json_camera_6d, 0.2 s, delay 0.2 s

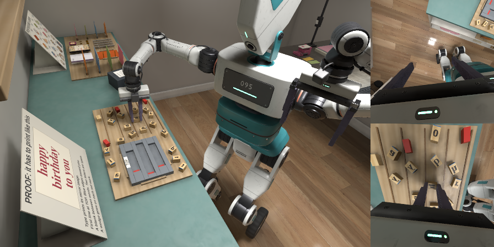R -233 -25 1193, -4 77 63, 96 -15 25, 29. L 346 16 708, -5 77 63, -76 -43 48, 128. Base. Camera 779, 5 -77 -63
{"right": {"position": [-0.233, -0.025, 1.193], "rotation": [-0.286, -0.617, 0.733, 0.957, -0.148, 0.249], "gripper": 0.029}, "left": {"position": [0.346, 0.016, 0.708], "rotation": [-0.642, 0.460, -0.613, -0.765, -0.434, 0.476], "gripper": 0.128}, "base": [0.000, 0.000, 0.000]}

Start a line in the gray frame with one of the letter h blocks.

{"right": {"position": [-0.232, -0.041, 1.176], "rotation": [-0.287, -0.617, 0.733, 0.957, -0.149, 0.250], "gripper": 0.000}, "left": {"position": [0.346, 0.016, 0.708], "rotation": [-0.643, 0.460, -0.613, -0.765, -0.434, 0.476], "gripper": 0.128}, "base": [0.000, 0.000, 0.000]}
